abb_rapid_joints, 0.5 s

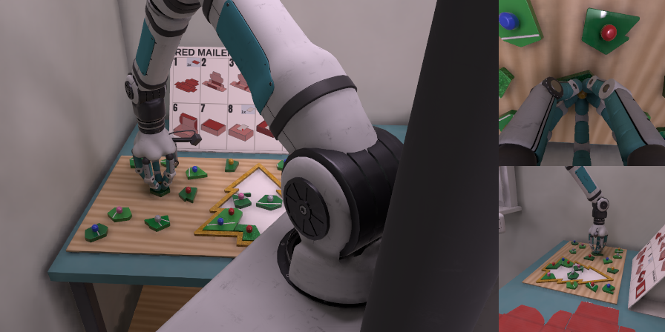R joints 18 48 91 0 40 -94, 614 -184 815, 0 0 -100, 25 97 0, 10, tips 0 -13 148, 12 -4 149, 8 11 148, -8 11 148, -12 -4 148. Torso joints 678. Base. Camera -73 354 1412, 51 -67 -55, -80 -60 0
MoveAbsJ [18.4,48.5,91.1,-0.1,40.3,-93.8], vmax, fine, tool0;
g_MoveTo 10.5;
Set_thumb [0.0,-12.5,147.6];
Set_index [12.2,-3.8,148.5];
Set_middle [8.0,10.9,148.1];
Set_ring [-8.0,11.0,147.9];
Set_little [-12.5,-3.9,148.2];
Set_torso [678.3];
Set_base [0.0,0.0,0.0];

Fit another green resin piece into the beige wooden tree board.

MoveAbsJ [18.4,47.1,91.5,-0.1,41.3,-93.8], vmax, fine, tool0;
g_MoveTo 0.0;
Set_thumb [0.0,-8.7,144.5];
Set_index [4.4,-1.8,143.6];
Set_middle [3.2,5.1,143.2];
Set_ring [-4.2,5.2,143.9];
Set_little [-4.5,-1.9,143.4];
Set_base [0.0,-0.1,0.0];
